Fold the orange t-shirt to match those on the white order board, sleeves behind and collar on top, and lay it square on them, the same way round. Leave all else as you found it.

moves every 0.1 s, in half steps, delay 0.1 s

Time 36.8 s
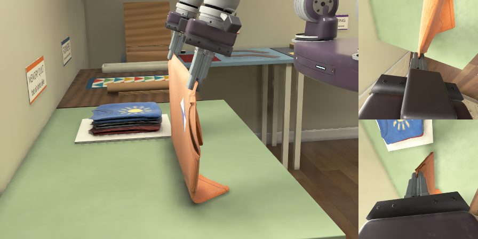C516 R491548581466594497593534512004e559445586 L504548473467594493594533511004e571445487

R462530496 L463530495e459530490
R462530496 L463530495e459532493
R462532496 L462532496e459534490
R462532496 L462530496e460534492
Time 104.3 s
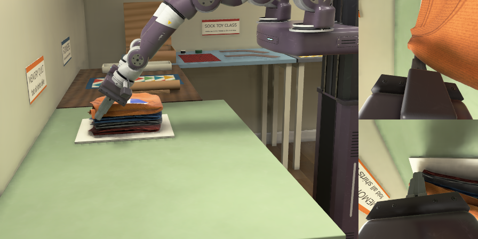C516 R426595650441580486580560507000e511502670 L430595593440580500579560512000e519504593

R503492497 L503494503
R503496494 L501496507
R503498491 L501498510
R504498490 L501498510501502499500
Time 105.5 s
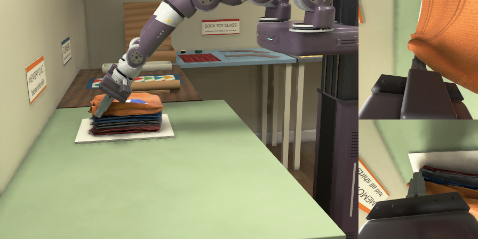C516 R426594646442580485580559507000e512502668 L429594597440580501580559512000e519504595

hold
hold
R500496503 L504498499
R500496506 L504498496500498503500
R500496508501500501500 L504498493
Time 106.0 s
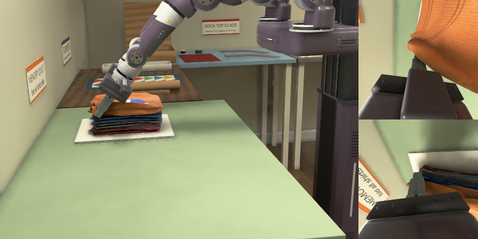C516 R426594646442580485580559506000e512502668 L429594596440580501580559512000e519504595

R501496510 L504496490499500501500
R501498513501500501500 L504496487
R502498516 L504498484499500499500
R502498516 L504498484499498499500
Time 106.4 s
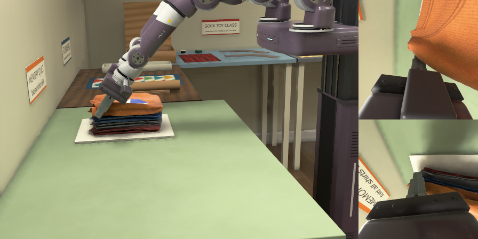C516 R426594648441580486580560507000e511502669 L430594594439580501579560512000e519503594

R502498516501500501500 L504498487
R502498516 L504498487499500501500
R500496514503502500500 L506498486499500501500
R500496514 L506498486497500500500
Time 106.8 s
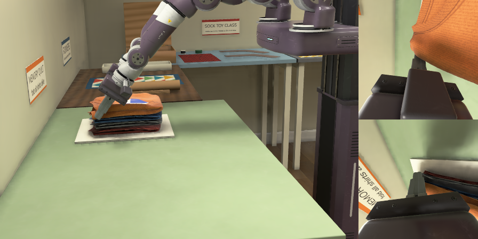C516 R426594651441580486580560507000e511502670 L430594591439580499579560512000e519503593

R500498514 L506498486
R500498514501500501500 L504498487
R500498514 L503496489
R501498510 L503496491
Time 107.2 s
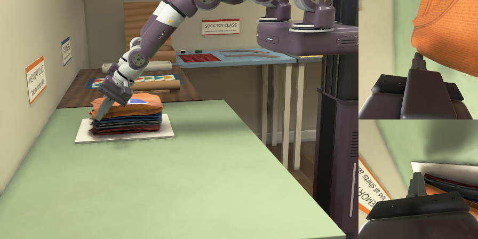C516 R425594654441580488580560508000e511501672 L430594589440580499579560511000e519503591

R501498507 L504498493499498501500
L504498496
R503496503
hold
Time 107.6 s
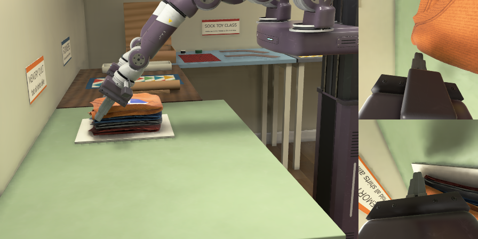C516 R425594655441580488580560508000e511501672 L431594587439580498579560512000e519503591

hold
hold
R503498497 L503496503499502499500
R503498494 L501494507
R503498491 L501496510501502499500
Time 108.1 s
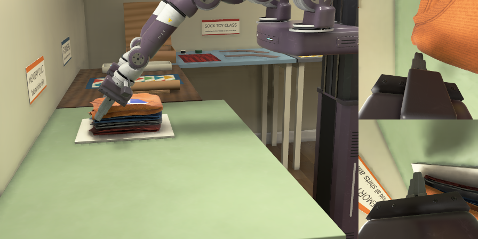C516 R425594655441580488580560508000e511501672 L430594588440580498579560511000e519503591

R504498490 L500496511
R504496487 L501498513
R504496487 L501498513
R504498487 L501498513501500501500
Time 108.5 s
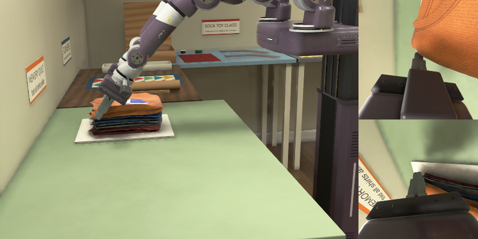C516 R425594653441580488580560508000e511501671 L430594590440580499580560511000e519503592

R506498489499500499500 L501496513
R506498489 L501498513503500500500
R504498487 L501498513
R504498487499500501500 L501498513
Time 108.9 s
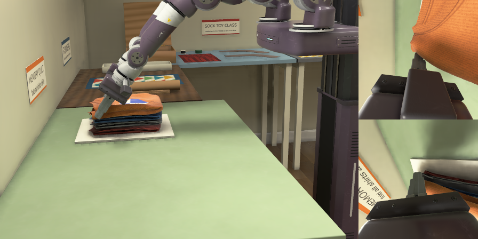C516 R426594650442580487580560507000e511502670 L430594592440580500579560512000e519503593

R504498487 L501496513
R504498487497498500500 L501498513
R506498486 L501498513
R507498487 L501498513503500500500
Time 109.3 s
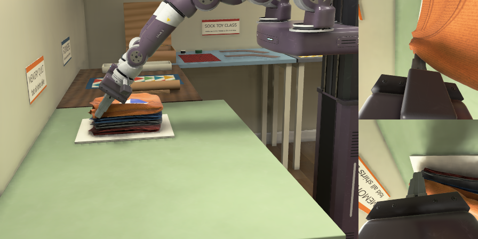C516 R426594648441580486580560507000e511502669 L430594595440580500579560512000e519503594

R506498486 L501498513
R506500486 L501498513
R504500487499500499500 L501498513500502500500
R504500487 L501498513
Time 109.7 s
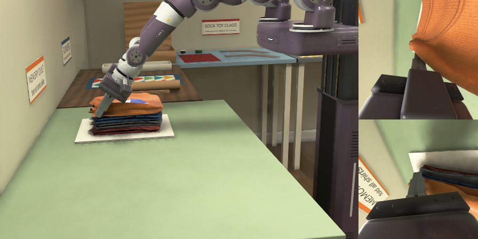C516 R426594645441580485580560507000e512502668 L429594597440580501580559512000e519504595

R504500487 L501498513503500500500
R504500487 L501498513
R504500490 L501498510
R504500493497500500500 L501498507
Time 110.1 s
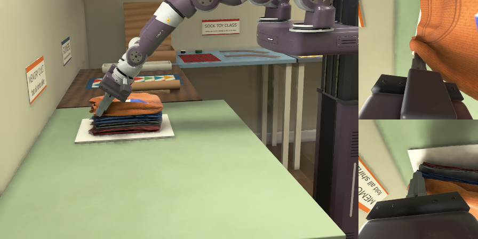C516 R426594643442580485580559507000e512503666 L429594600440580502580559513000e519504597

hold
hold
hold
hold
R503496503 L501496496500502500500
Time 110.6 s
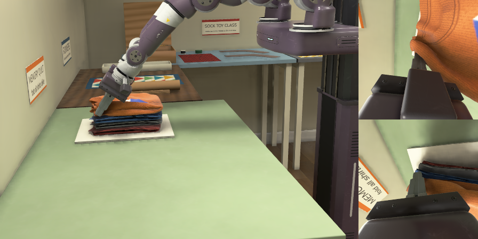C516 R427594642442580484580560506000e512503666 L429594601440580502580559513000e519504597

R503494506503498500500 L501496493
R501492510 L501496490499500501500
R501492513 L504496487
R500494517 L506496486
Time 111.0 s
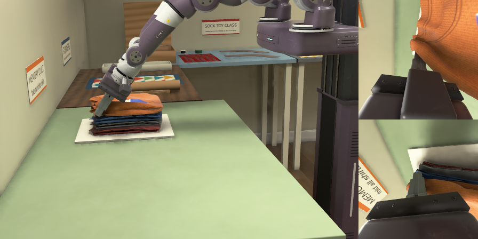C516 R427593643442580484580559507000e512502667 L429594600440580503580559512000e519504596

R502496518501502501500 L506496483
R500496520 L506498480497500500500
R500496517 L506498480
R499496518503500500500 L506498480
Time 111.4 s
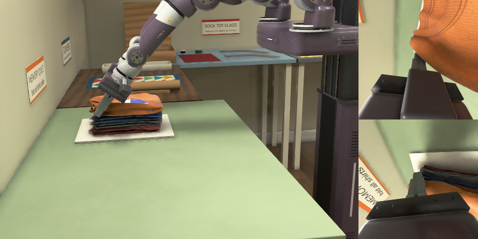C516 R426593647442580485580560507000e512501668 L429593596440580501579560511000e519503594

R500498520 L504496482497498500500
R500498520 L504496482
R500498520501502501500 L504496482
R500496520 L506498480499500501500
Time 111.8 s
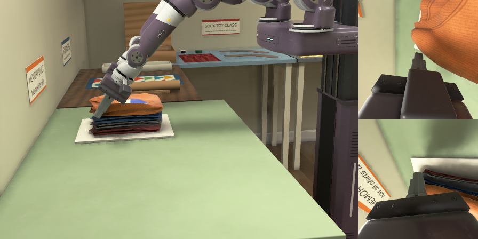C516 R426593651442580486580560508000e511501670 L430593592440580500579560511000e519503593

R502496518503500500500 L506498480
R500498517503500500500 L506498483497500500500
R502498516 L504498484
R501498513 L506498489
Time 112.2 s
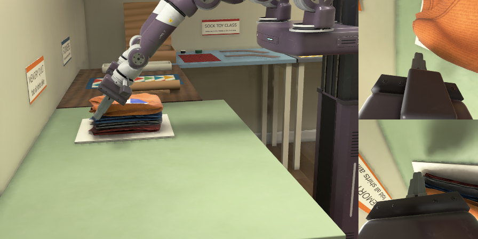C516 R425592654441580488580560508000e511500672 L430593588439580499579560511000e519502591

R500496508501500501500 L506496491
R501492504 L504492496
R504486501 L504486499500498500500
R507478499 L506478500
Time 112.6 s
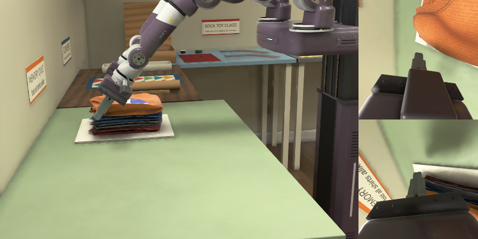C516 R425592656441580489580560509000e511500673 L430593586440580498579560510000e519502590

R507474499 L507472501
R510470499 L510470504
R511466497 L510464504
R514460497 L513460504
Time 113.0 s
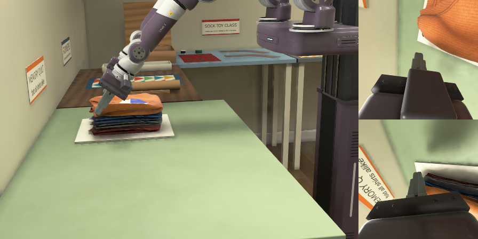C516 R426588656441580489579560509000e511495673 L431588586440580498579560511000e519496590

R518458498 L518458504
R523456500499500499500 L523454506
R525452497499500499514 L527450507500502500514
R528450497500500500510 L528450508500502500510
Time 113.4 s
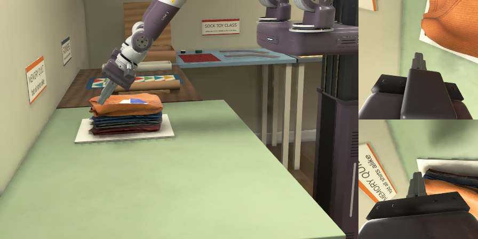C516 R429579656441580488580560509000e513485673 L434580587440580498579560511000e521487591

R533452498500500500513 L533452507501500499512
R534454500 L535452507
R535456498500500500527 L537454508501500499527
R538456498500500500500 L537456508
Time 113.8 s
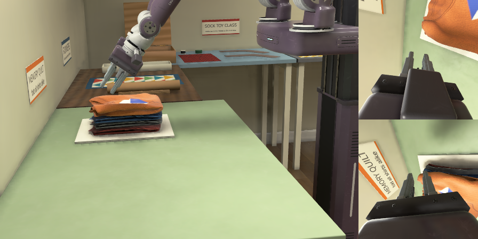C516 R434571656441580488579560508026e517474673 L440571589440580498579560511026e525475592

R541458498499502499520 L541458507501502499520
R544460498 L544460507
R544462498500500500517 L545460508503502500517
R547464498 L548462508
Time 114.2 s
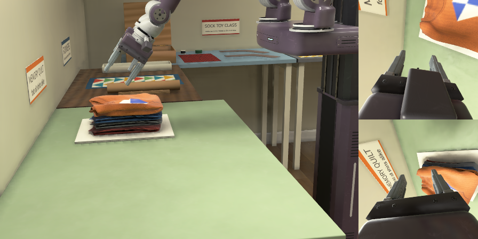C516 R443561656441580487580560507066e523464674 L449561591440580498579560510066e531464592

R548464500501500499510 L548464508503500500510
R548466500 L550466510
R548468500500500500500 L551468511
R548474500 L551472511501502499500
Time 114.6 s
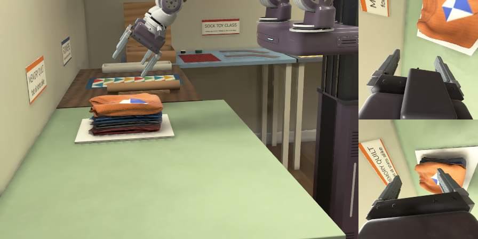C516 R451555656441580486580560508093e531455674 L457555592439579499579560511093e538455593

R547478501499500499500 L548476511
R541480501 L542480508
R537484503 L537484508501500499500
R533488501 L534488508
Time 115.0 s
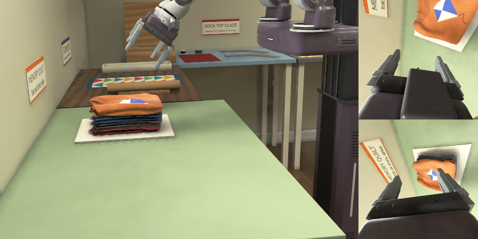C516 R461549656441580486580560507093e537449675 L468549594439580500579560511093e545448594

R528490500 L530492507
R524494501 L525494505
R518496501499498499500 L520496503
R511498500 L513496501
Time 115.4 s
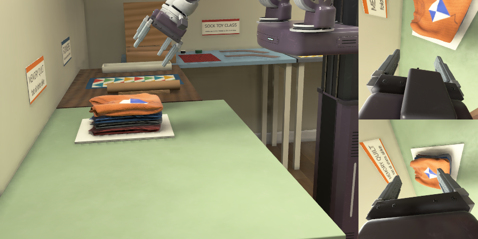C516 R466547656441580486580560507093e541446675 L473547595440580501579560511093e549445594

Re562552517 Le579564499
R503498500 Le576566500
L503498500501500501500e575566498
L504498501e576566500
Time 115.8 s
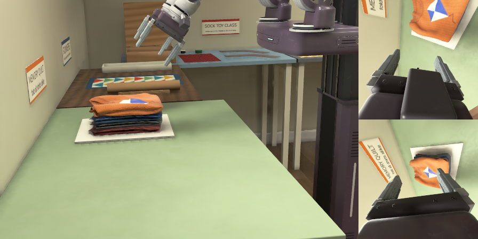C516 R467547656442580485580560507093e547450677 L475547595440580501580559511093e550444594

Re499502499 Le576566500
R503502500
Le521514498
Le499502499
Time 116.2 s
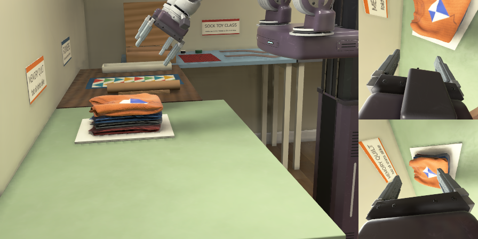C516 R468547656442580485580560508093e550452678 L475547595439579501579561512093e560452595

Le499502499
Le500502497
L503498500500500500500
hold
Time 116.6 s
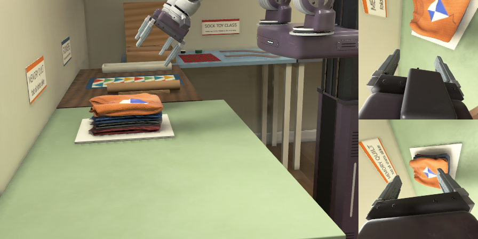C516 R468547656442580485580559508093e549452678 L475547596439580501579560512093e559452595

Re490492496 L499500501e501508499
L493502504
L487504504500498500491
L483508503
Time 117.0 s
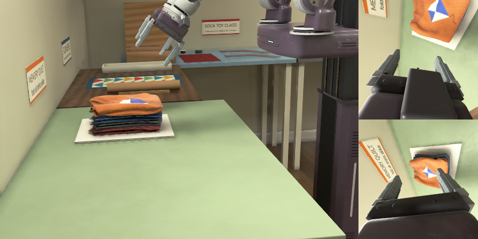C516 R468547656442580485580560508093e548451678 L474547596439580501579560512093e559453595

L476508504499500501491
L472512506
L469516506501500501489
L463518506
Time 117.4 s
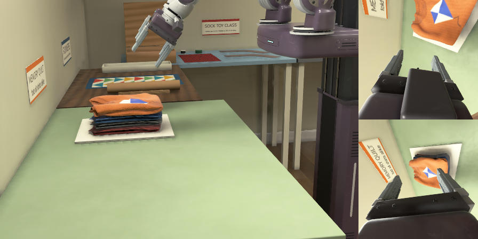C516 R468547657442580485580560508093e548451678 L469550597440580500579560512076e556458595

L459520507501500501487
L456524507
L456526507500500500488
L456528507
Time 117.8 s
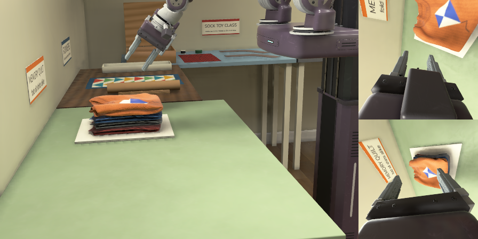C516 R468547657442580485580560508093e548451678 L460554598439580501579560512052e548463596

L456528507501500501487
L458528509
L459530507501500501487
L460532509
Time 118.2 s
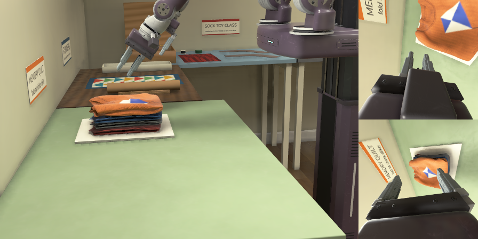C516 R468547657442580485580560508093e548451678 L452560599440580501579560513027e540471597

L460532509501500501486
L463530509
L463532509
L465532510
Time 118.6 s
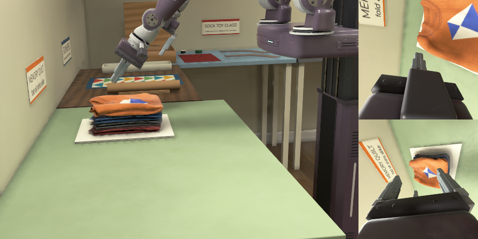C516 R468547657442580485580560508093e548451678 L442568601440580502579559513000e533480597

L468532510501502501500
L472530509
L476528507
L482526507
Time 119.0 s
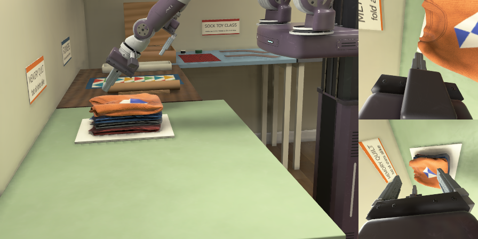C516 R468547657442580485580560508093e549451678 L435575603440580503580559513000e528491598

L484522507
L489518506
L493514504501500501500
L496510504
